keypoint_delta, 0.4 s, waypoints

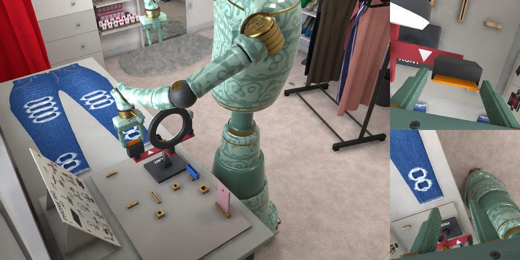R -199 684 1559, 0 100 0, 89 0 46, 41. L -271 913 1112, 7 99 -11, -82 0 -57, 74. Base. Camera 1144, -1 61 79, 100 2 0

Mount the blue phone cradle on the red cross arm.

L498454461503500512489500502 B500500500
